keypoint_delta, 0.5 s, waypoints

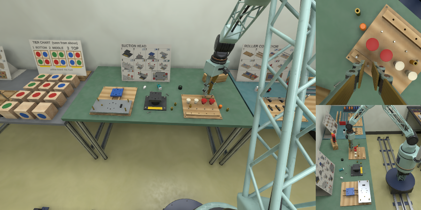R 355 612 721, 0 100 -1, -89 -1 -46, 22. Camera 674, 0 72 69, 100 0 0

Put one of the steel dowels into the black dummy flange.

R500519500501499501501499501
